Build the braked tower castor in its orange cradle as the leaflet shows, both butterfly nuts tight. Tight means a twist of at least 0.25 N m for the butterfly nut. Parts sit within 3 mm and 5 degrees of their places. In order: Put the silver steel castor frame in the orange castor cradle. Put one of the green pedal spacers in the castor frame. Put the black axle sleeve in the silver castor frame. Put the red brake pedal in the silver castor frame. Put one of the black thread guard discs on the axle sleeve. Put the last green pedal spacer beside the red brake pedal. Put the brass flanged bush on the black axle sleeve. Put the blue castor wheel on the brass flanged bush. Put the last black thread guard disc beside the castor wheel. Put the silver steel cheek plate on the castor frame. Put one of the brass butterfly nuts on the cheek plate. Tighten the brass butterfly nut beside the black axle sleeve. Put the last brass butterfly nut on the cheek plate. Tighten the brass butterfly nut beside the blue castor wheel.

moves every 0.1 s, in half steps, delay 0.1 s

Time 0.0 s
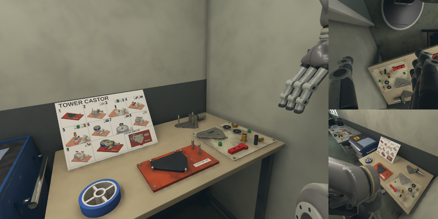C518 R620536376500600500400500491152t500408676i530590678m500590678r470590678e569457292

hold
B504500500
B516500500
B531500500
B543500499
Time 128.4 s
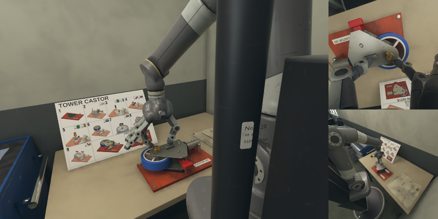C518 R497576404500600499402500479059t500460676i530625657m500543679r470625657e555458342

R545500509502486501500m500497500
R541500488502486501500m500494499
R532500472501486498500m500492499
R517502461499486497500m500491499
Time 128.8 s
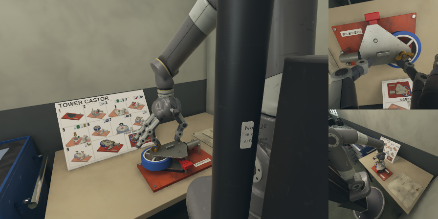C518 R505576405499600501405499468057t500463675i530625657m500544679r470625657e557457335

R495502459498484499500m500493500
R474502465500484500500m500497500
R460502478500484500500
R454502497498484499500m500504500
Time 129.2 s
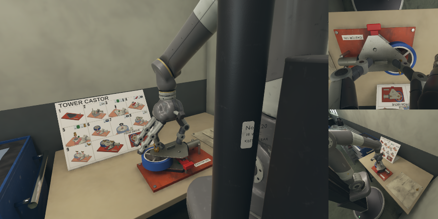C518 R503576398500600501410500457048t500460676i530625657m500532677r470625657e558457332

R452502517498486499500m500506501
R463502534500486500500m500508501
R477500547502484501500m500508501
R498500554502486501500m500506501
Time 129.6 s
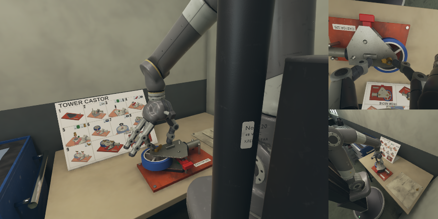C518 R495576402500600500415500447054t500460676i530625657m500537678r470625657e554458342

R517500548500486500500
R533500532500486500500m500499500
R541502516502486501500m500496500
R541500495502486501500m500493499
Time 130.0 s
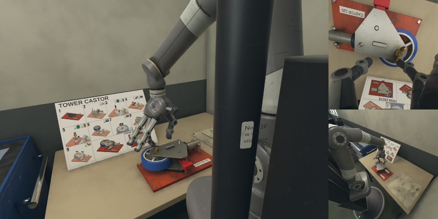C518 R499576410500600500422500437062t500460676i530625657m500545679r470625657e554458344

R535500478500486500500m500491499
R518500462500484500500m500492499
R501502457501484498500
R478502461501484498500
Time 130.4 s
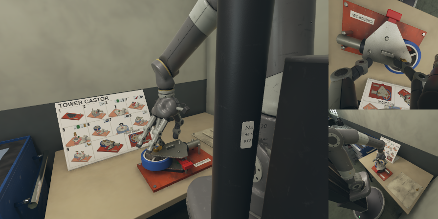C518 R504576405499600500430500429051t500460676i530625657m500534677r470625657e557457336

R464502471498484499500t500503500m500500501
R453502490498486499500i500499501m500498500r500499501
R453502506500488500500t500507499i500494505m500493499r500494505
R469502510500492500500t500502500i500500501m500505501r500501500
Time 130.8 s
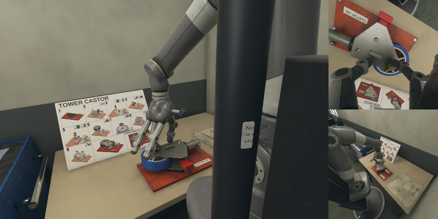C518 R497577401500600500438500421044t500462676i530624657m500529677r470624657e555458340

Ri500501499m500509502
R496498503m500513503
Rm500512502
R499500502m500505500
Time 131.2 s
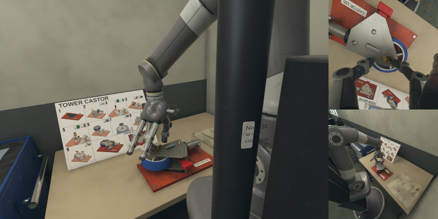C518 R494577401500600500440500420048t500464676i530624657m500536679r470624657e554458341

Rm500499499
Rm500496499
R501500503
Rm500498500
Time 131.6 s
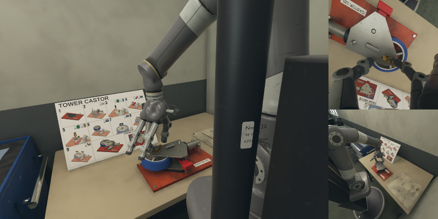C518 R494577402500600500440500420049t500464676i530624657m500536678r470625657e554458341

R502500501
Rm500498500
hold
hold
R495504493t500501500
